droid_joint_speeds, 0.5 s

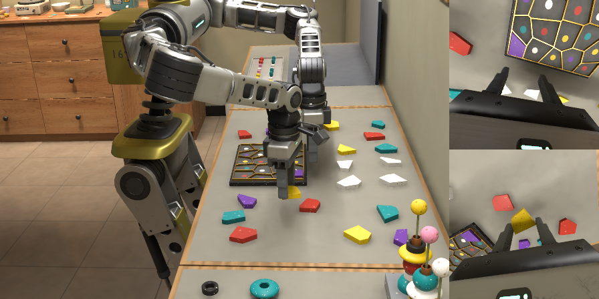R joints 99 64 -121 121 -100 68 67, 356 -267 71, 1 -1 -100, -15 -99 0, 47. L joints 81 1 -99 83 -98 80 92, 395 -72 71, 0 0 -100, -15 99 0, 62. Torso joints 445. Base. Camera 504 -1385 661, -22 89 -40, 97 22 -7

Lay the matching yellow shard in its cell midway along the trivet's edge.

[-0.16, -0.57, 0.09, 0.43, -0.25, 0.08, 1.08, 0.65, -0.03, 0.13, 0.01, -0.26, 0.03, -0.05, -0.29, 0.44, -0.001, 0.000, 0.000, 0.000]
